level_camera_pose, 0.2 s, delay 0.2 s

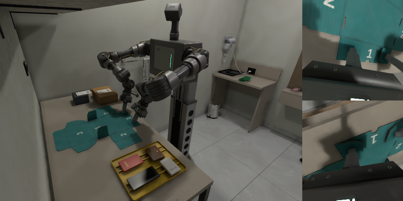R -193 611 1079, -15 90 -40, 54 -26 -80, 0. L -104 610 949, -43 90 1, -54 -26 80, 0. Base. Camera 633, 1 43 90, 100 -2 0
R452653520485590460554474420000 L474653487457590501446474580000 B500500500

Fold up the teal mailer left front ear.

R452654519485591461554474420000 L466649484459591504447473580000
